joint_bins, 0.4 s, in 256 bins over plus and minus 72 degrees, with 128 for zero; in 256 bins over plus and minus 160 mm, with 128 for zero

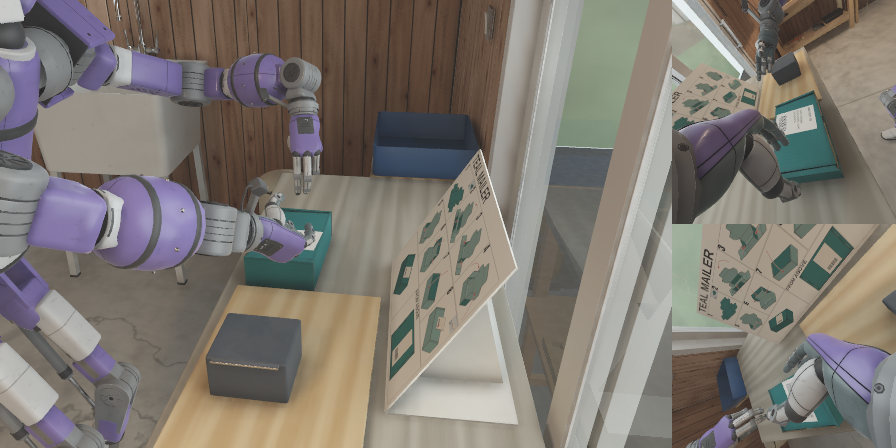R joints 113 44 -117 103 -16 2 -131, 533 10 191, 1 100 0, 66 -1 -75, 37, tips 14 11 124, 15 82 126, 7 43 74, -10 40 66. L joints 71 55 -39 90 92 -82 -50, 499 267 142, -4 7 -100, -29 95 8, 57, tips 15 -11 124, 24 -83 126, 6 -83 125, -10 -40 66. Torso joints 448. Base. Camera 700 -872 646, -9 88 -47, 99 11 1

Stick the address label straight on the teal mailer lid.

128 128 128 128 128 128 128 99 128 128 128 128 128 128 128 128 128 128 128 128 137 106 114 111 118 128 121 153 128 128 128 128 128 128 128 128 128 128 128 128 128 128 128 128
